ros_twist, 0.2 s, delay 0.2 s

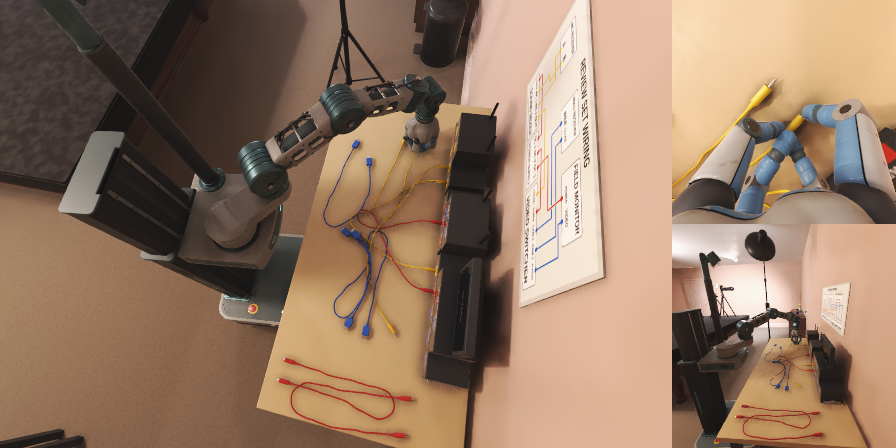R 618 391 20, -1 -2 -100, 95 -32 0, 4, tips 0 -11 158, 45 0 157, 0 12 157, 8 0 143. Base. Camera 506 -336 1064, -13 36 -92, 99 11 -10

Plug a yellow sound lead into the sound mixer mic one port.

twist: {linear: {x: 0.000, y: 0.000, z: 0.000}, angular: {x: 0.00, y: 0.00, z: 0.00}}
gripper: {position: 0.000}
thumb: {thumb_x: 0.000, thumb_y: 0.010, thumb_z: -0.007}
index: {index_x: -0.005, index_y: 0.000, index_z: 0.005}
middle: {middle_x: 0.000, middle_y: -0.006, middle_z: -0.004}
ring: {ring_x: -0.006, ring_y: 0.000, ring_z: 0.000}
cmd_vel: {linear: {x: 0.000, y: 0.000}, angular: {z: 0.00}}
